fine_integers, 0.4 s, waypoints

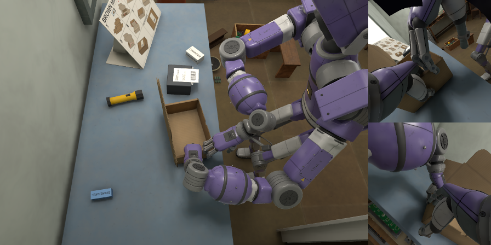R 404 217 85, 9 2 -100, 98 20 9, 70, tips 15 5 125, 21 89 126, 4 89 125, -12 90 121. L 493 220 28, 0 -9 -100, 1 100 -9, 3, tips 17 -43 122, 21 -63 124, 4 -59 126, -12 -58 120. Base. Camera 576 529 948, -4 -46 -89, -100 3 4
40435,21658,8522,19474,23919,1055,6968,1519,471,12487,2120,8933,12551,386,8945,12524,-1200,9025,12086,49329,21984,2755,142,31384,-1377,256,1720,-4322,12227,2145,-6265,12433,441,-5891,12553,-1247,-5752,11975,0,0,0

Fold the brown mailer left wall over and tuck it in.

40372,20971,9683,19262,24066,1060,6989,1521,467,12487,2121,9002,12566,388,8963,12526,-1300,8925,12186,49321,21974,2846,158,31390,-1364,0,1620,-7441,10406,2070,-4711,11880,443,-4468,11907,-1248,-5694,11982,1,4,1
